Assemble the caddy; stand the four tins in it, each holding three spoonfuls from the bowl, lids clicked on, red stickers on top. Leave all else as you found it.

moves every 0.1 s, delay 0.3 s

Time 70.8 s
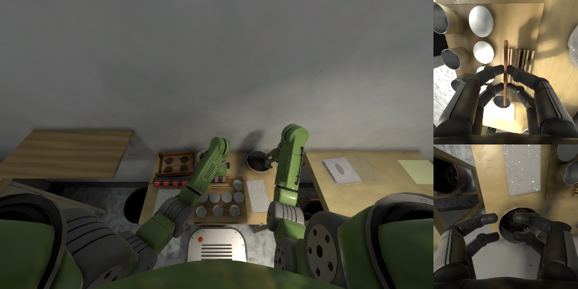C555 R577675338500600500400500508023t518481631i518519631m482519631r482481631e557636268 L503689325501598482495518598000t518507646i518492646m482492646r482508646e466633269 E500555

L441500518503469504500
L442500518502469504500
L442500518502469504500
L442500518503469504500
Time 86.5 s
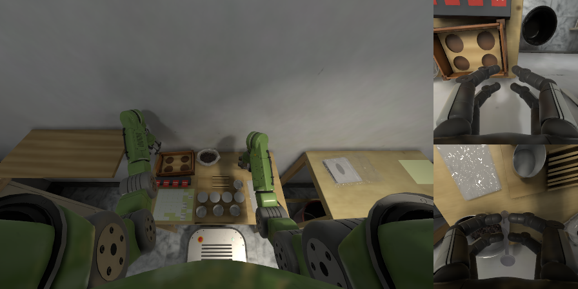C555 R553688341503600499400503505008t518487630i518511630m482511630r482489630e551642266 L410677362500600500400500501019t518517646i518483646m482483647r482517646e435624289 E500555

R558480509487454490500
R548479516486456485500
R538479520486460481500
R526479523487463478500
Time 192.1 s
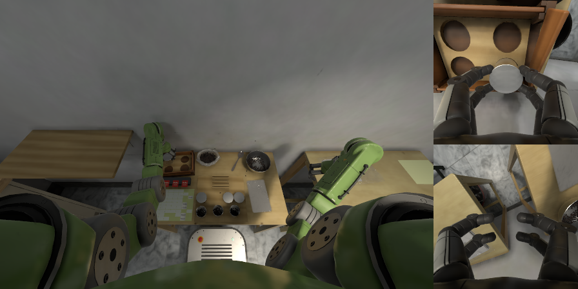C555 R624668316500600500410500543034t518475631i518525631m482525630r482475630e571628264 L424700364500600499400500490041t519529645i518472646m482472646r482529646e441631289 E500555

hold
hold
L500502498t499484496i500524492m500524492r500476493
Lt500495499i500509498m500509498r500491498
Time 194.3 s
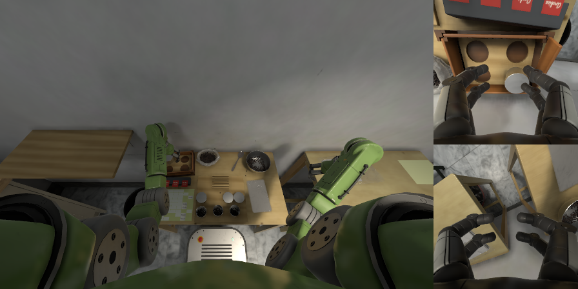C555 R624668316500600500410500543034t518475631i518525631m482525630r482475630e571628264 L433692354500600501400500492059t518538647i518462647m482462647r482538647e445635280 E500555

L539503458499502499500
L539503458499502499500
L539503458499502500500
L539503458499502500500
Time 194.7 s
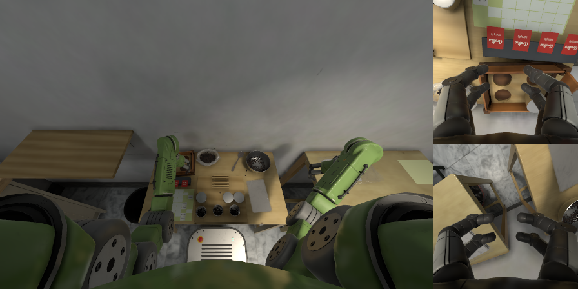C555 R624668316500600500410500543034t518475631i518525631m482525630r482475630e571628264 L450693337500600501400500495060t518538647i518462647m482462647r482538647e451641262 E500555

L539502459499502499500
L537502460499502499500
L533503464500502499500
L525502472
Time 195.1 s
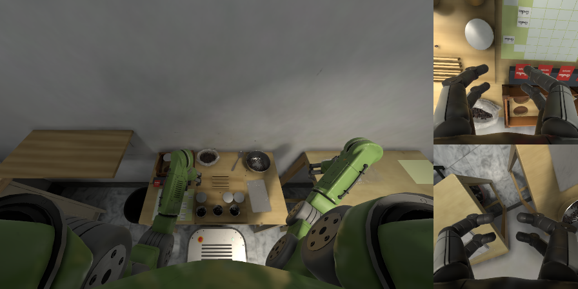C555 R624668316500600500410500543034t518475631i518525631m482525630r482475630e571628265 L467694320499600500400499498060t518538647i518462647m482462647r482538647e452643247 E500555

L517501481499501499500
L509501490
hold
Le499495498
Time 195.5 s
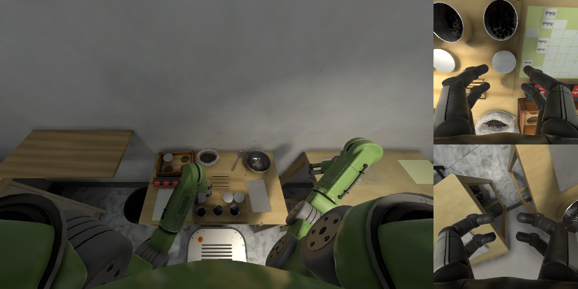C555 R624668316500600500410500543034t518475631i518525631m482525630r482475630e571628265 L479694307499600501400499500060t518538647i518462647m482462647r482538647e449643238 E500555

hold
hold
hold
hold
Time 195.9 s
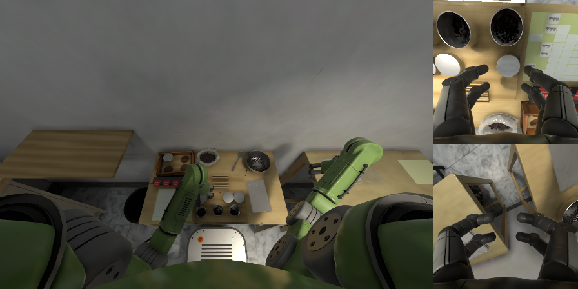C555 R624668316500600500410500543034t518475631i518525631m482525630r482475630e571628265 L481695306500600500400500500060t518538647i518462647m482462647r482538647e448643237 E500555

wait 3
L497510498
L494521497
L495527498
L498526499
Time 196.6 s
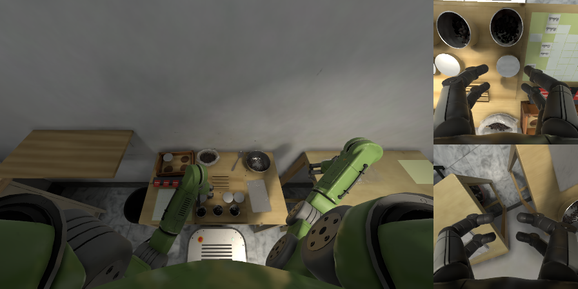C555 R624668316500600500410500543034t518475631i518525631m482525630r482475630e571628265 L481695306500600500400500500060t518538647i518462647m482462647r482538647e448643237 E500555

L499522499
L499515499
L500507499
hold
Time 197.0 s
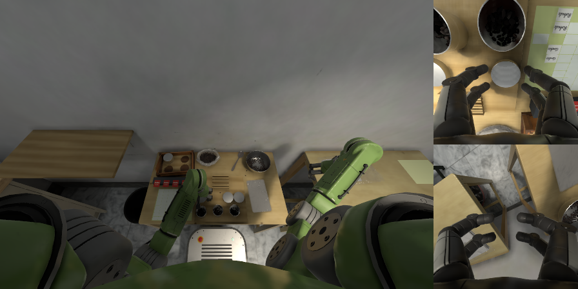C555 R624668316500600500410500543034t518475631i518525631m482525630r482475630e571628265 L479706305499600499400499500060t518538647i518462647m482462647r482538647e448644235 E500555

hold
Lt500497500i500503500m500503500r500497500
L499500499t500495500i500505500m500505500r500495500
Lt500495500i500505500m500505500r500495500
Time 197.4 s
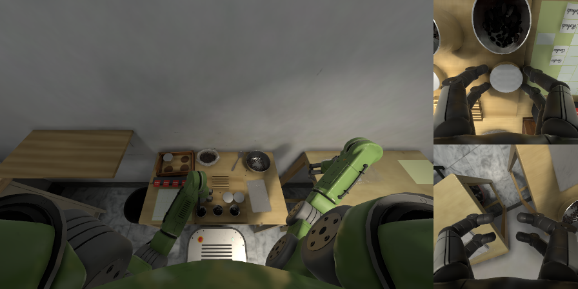C555 R624668316500600500410500543034t518475631i518525631m482525630r482475630e571628265 L479709305500600500400500500060t518538647i518462647m482462647r482538647e447645235 E500555

Lt500495500i500505500m500505500r500495500
Lt500495500i500505500m500505500r500495500
Lt500495500i500505500m500505500r500495500
Lt500499500i500505500m500501500r500495500
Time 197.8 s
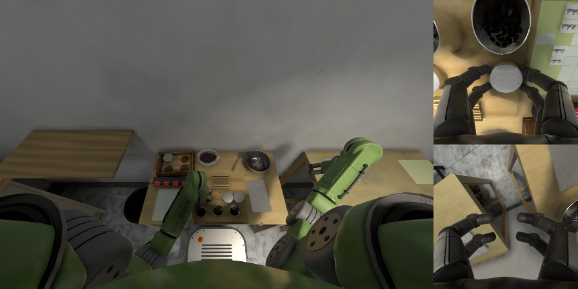C555 R624668316500600500410500543034t518475631i518525631m482525630r482475630e571628265 L479709305500600500400500500051t518533647i518466647m482466647r482534647e447645235 E500555

Lt500492498i500512497m500512497r500488497
Lt500483494i500525492m500525492r500476492
Lt500476491i500534487m500535487r500466487
Lt500477492m500533488
Li500532488r500468488
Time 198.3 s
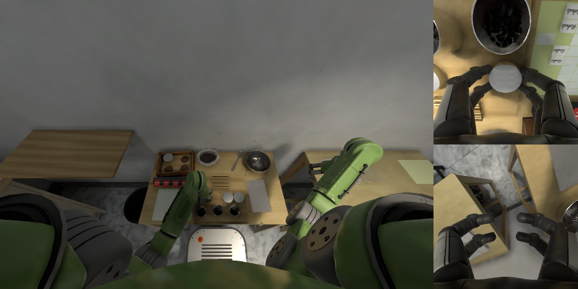C555 R624668316500600500410500543034t518475631i518525631m482525630r482475630e571628265 L479709305500600500400500500043t518529647i518470646m482469646r482530647e447645235 E500555

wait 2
L499487499
L499474499
L500463499
L504459498
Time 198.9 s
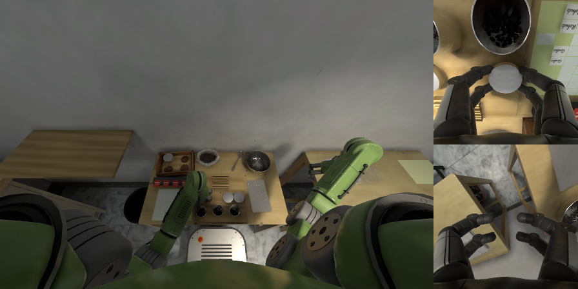C555 R624668316500600500410500543034t518475631i518525631m482525630r482475630e571628265 L479709305500600500400500500040t519528646i518471646m482471646r482528646e447645235 E500555

L519467495
L534481492
L543491491
L546496490
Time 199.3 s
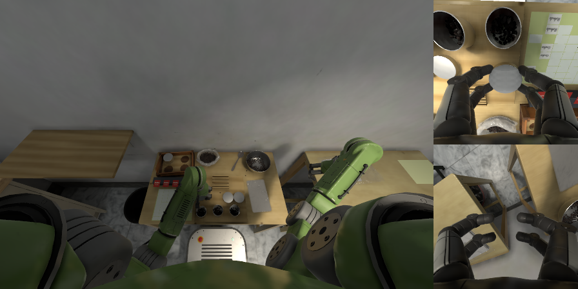C555 R624668316500600500410500543034t518475631i518525631m482525630r482475630e571628265 L481693305500600500400500500040t519528646i518471646m482471646r482528646e448643237 E500555

L546498489
L546498489
L546498489
L544498489
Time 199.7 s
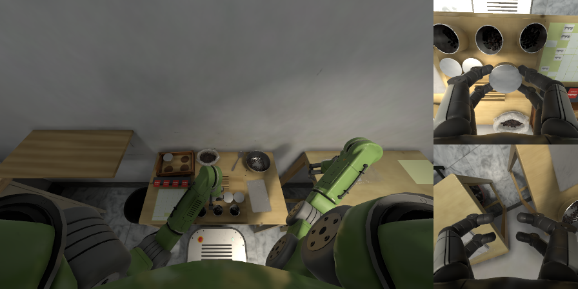C555 R624668316500600500410500543034t518475631i518525631m482525630r482475630e571628265 L499690301499600500400499500040t519528646i518471646m482471646r482528646e452643244 E500555

L537498491
L527499494
L514499496
hold
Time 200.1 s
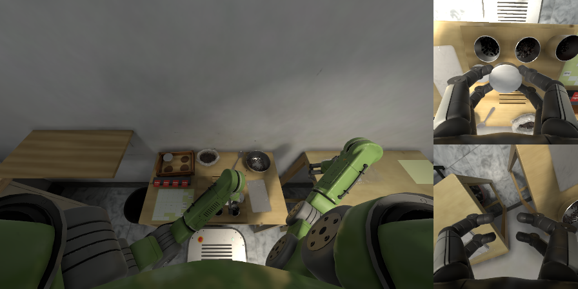C555 R624668316500600500410500543034t518475631i518525631m482525630r482475630e571628265 L516689297499600500400499500040t519528646i518471646m482471646r482528646e458643249 E500555

hold
L498500500500500499500
hold
hold
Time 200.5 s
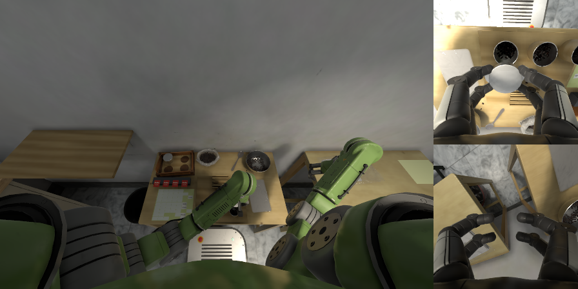C555 R624668316500600500410500543034t518475631i518525631m482525630r482475630e571628264 L523689296499600500400499500040t519528646i518471646m482471646r482528646e462642252 E500555

L500499499
hold
hold
hold
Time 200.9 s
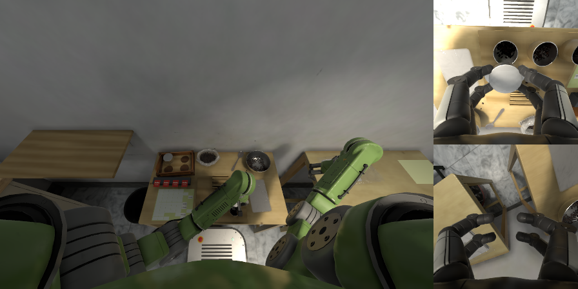C555 R624668316500600500410500543034t518475631i518525631m482525630r482475630e571628264 L523689296500600500400500500040t519528646i518471646m482471646r482528646e462643252 E500555

hold
L499504497494500500500
L499510495487500500500
L499513494484500500500t499479493i501532488m501532489r501468488
L499514493485500500500i501532488m501532489r501468488
L499513493490500500500i501532488m501532489r501468488
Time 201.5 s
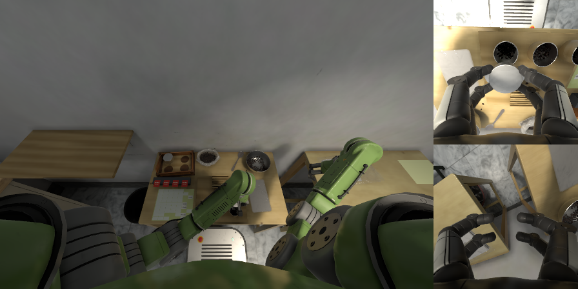C555 R624668316500600500410500543034t518475631i518525631m482525630r482475630e571628265 L523690295500600497400500500040t519528646i518471646m482471646r482528646e463642252 E500555

L499512494i501532488m501532488r501468488
L499508492i501532488m501532488r501468488
L499503491500500499500i501532488m501532488r501468488
L499501491i501532488m501532488r501468488
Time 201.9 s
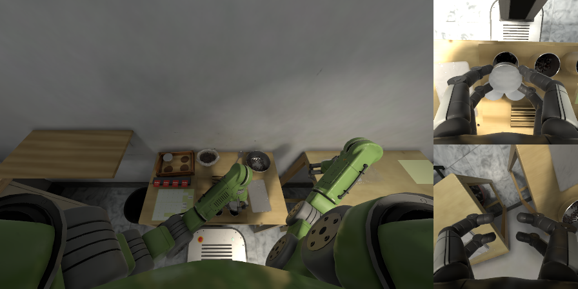C555 R624668316500600500410500543034t518475631i518525631m482525630r482475630e571628264 L523696292499597476400499500040t519528646i518471646m482471646r482529646e466642256 E500555

L499500491i501532488m501532488r501468488
L499500492502500500500i502532488m502532488r502468488
L499500493505500500500i502532488m502532488r502468488
L499501494508500500500i502532488m502532488r502468488
